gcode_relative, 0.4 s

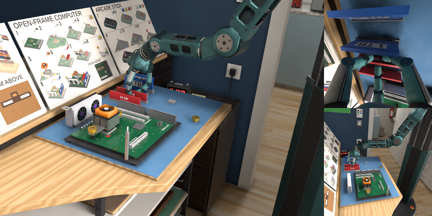R 490 -341 50, 24 -8 -97, -49 85 -19, 27, tips 0 -22 152, 19 11 153, -19 11 153. Base. Camera 478 946 563, -8 -91 -41, -100 5 7

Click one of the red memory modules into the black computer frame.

G91 G1 X-0.2 Y0.0 Z-2.7 A0.0 B0.0 C0.0 S25.0
M100 (thumb) 0.0 3.0 -0.2
M100 (index) -1.9 -1.3 0.1
M100 (middle) 2.5 -1.4 0.0
